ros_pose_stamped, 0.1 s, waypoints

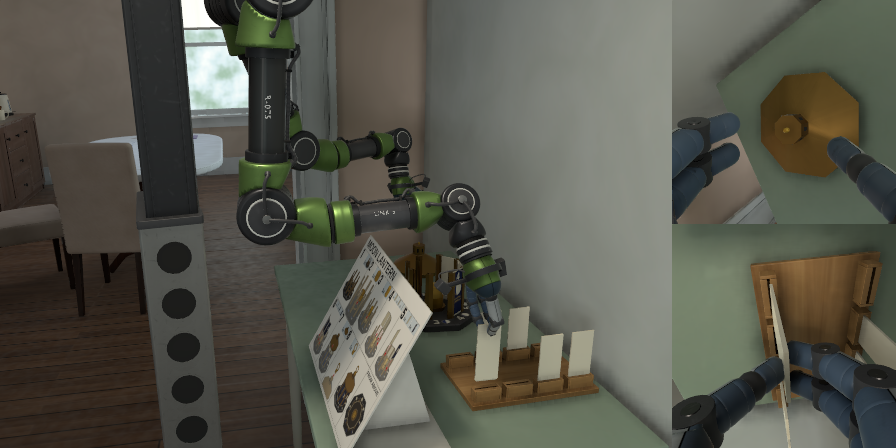R 433 -322 166, 25 9 -96, 7 99 11, 0, tips 0 -7 145, 12 8 146, -12 8 147. L 598 362 180, 48 13 -87, -60 -67 -43, 59, tips 0 39 145, 12 -38 146, -12 -38 146. Base. Camera -138 -1228 682, 28 92 -29, 95 -30 -2
right_pose: {position: {x: 0.4327, y: -0.3223, z: 0.1662}, orientation: {x: 0.044, y: 0.990, z: 0.049, w: 0.126}}
right_gripper: {position: 0.0000}
right_thumb: {thumb_x: 0.0000, thumb_y: -0.0068, thumb_z: 0.1451}
right_index: {index_x: 0.0115, index_y: 0.0082, index_z: 0.1461}
right_middle: {middle_x: -0.0115, middle_y: 0.0079, middle_z: 0.1467}
left_pose: {position: {x: 0.5981, y: 0.3620, z: 0.1795}, orientation: {x: -0.892, y: 0.371, z: -0.203, w: 0.158}}
left_gripper: {position: 0.0593}
left_thumb: {thumb_x: 0.0000, thumb_y: 0.0385, thumb_z: 0.1451}
left_index: {index_x: 0.0115, index_y: -0.0379, index_z: 0.1465}
left_middle: {middle_x: -0.0115, middle_y: -0.0379, middle_z: 0.1465}
base: {forward: 0.0000, left: 0.0000, turn_left: 0.000}

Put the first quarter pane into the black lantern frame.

right_pose: {position: {x: 0.4297, y: -0.3130, z: 0.2143}, orientation: {x: 0.116, y: 0.970, z: 0.086, w: 0.197}}
right_thumb: {thumb_x: 0.0000, thumb_y: 0.0074, thumb_z: 0.1381}
right_index: {index_x: 0.0115, index_y: -0.0023, index_z: 0.1414}
right_middle: {middle_x: -0.0115, middle_y: -0.0045, middle_z: 0.1412}
left_pose: {position: {x: 0.5977, y: 0.3622, z: 0.1796}, orientation: {x: -0.892, y: 0.374, z: -0.203, w: 0.155}}
left_gripper: {position: 0.0595}
left_thumb: {thumb_x: 0.0000, thumb_y: 0.0396, thumb_z: 0.1459}
left_index: {index_x: 0.0115, index_y: -0.0384, index_z: 0.1465}
left_middle: {middle_x: -0.0115, middle_y: -0.0384, middle_z: 0.1465}
base: {forward: 0.0001, left: -0.0005, turn_left: -0.001}
